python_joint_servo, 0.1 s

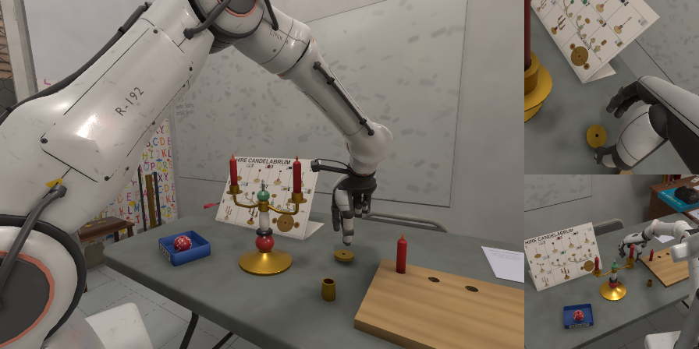R joints -3 34 89 32 44 -86, 726 144 89, -1 0 -100, 67 74 -1, 75, tips 21 18 177, 34 115 178, 9 114 178, -14 57 93, -30 56 84. Torso joints 419. Base. Camera 127 -311 378, 57 81 -16, 81 -58 -3
arm.servo_j([-0.052, 0.585, 1.559, 0.556, 0.771, -1.507])
arm.gripper.move(0.075)
arm.move_thumb(0.021, 0.018, 0.177)
arm.move_index(0.034, 0.115, 0.178)
arm.move_middle(0.009, 0.114, 0.178)
arm.move_ring(-0.014, 0.057, 0.093)
arm.move_little(-0.030, 0.056, 0.084)
torso.move(0.419)
base.move(0.000, 0.000, 0.000)

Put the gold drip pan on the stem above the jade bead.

arm.servo_j([-0.052, 0.598, 1.570, 0.591, 0.744, -1.538])
arm.gripper.move(0.074)
